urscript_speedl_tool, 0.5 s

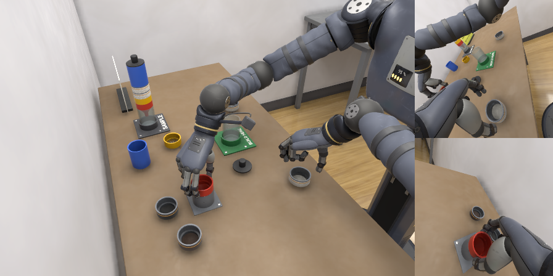R -45 564 511, 0 100 0, -54 0 -84, 54, tips 15 12 124, 24 81 125, 6 80 125, -10 40 66, -21 39 60. L 229 556 570, 0 100 0, 82 0 -57, 71, tips 15 -3 124, 24 -89 125, 7 -90 125, -10 -40 66, -22 -39 59. Camera 630, -3 63 78, 100 5 0

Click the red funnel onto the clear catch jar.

speedl(in_tool([0.000, -0.001, -0.051, 0.00, 0.00, 0.00]), a=5) # right
rq_move(166) # right
set_thumb([0.011, 0.117, -0.052]) # right
set_index([-0.005, -0.064, -0.018]) # right
set_middle([-0.004, -0.063, -0.023]) # right
set_ring([0.000, 0.000, -0.012]) # right
set_little([0.001, 0.002, -0.008]) # right
speedl(in_tool([0.000, 0.000, 0.000, 0.00, 0.00, 0.00]), a=5) # left
rq_move(66) # left
set_thumb([0.000, 0.000, 0.000]) # left
set_index([0.000, 0.000, 0.000]) # left
set_middle([0.000, 0.000, 0.000]) # left
set_ring([0.000, 0.000, 0.000]) # left
set_little([0.000, 0.000, 0.000]) # left
